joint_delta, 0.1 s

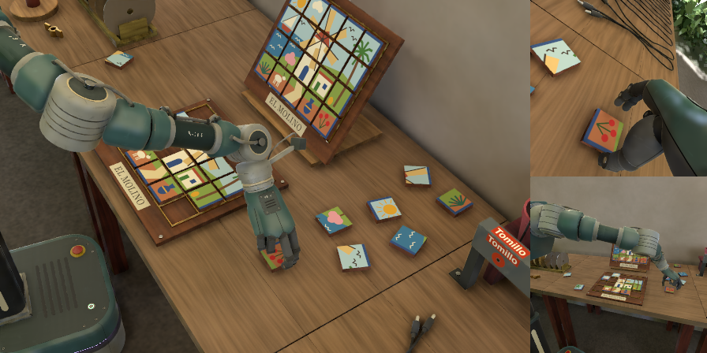R joints 61 61 -90 65 47 -66 109, 525 -556 863, 1 1 -100, 9 -100 -1, 72, tips 14 3 124, 24 89 125, 7 91 126, -10 40 66, -21 39 59. Torso joints 808. Base. Camera 203 -1277 1848, 27 65 -71, 93 -37 1

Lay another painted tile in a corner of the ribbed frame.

R487474481462503530512501t500500500i500500500m500500500r500500500l501500500 B500500500
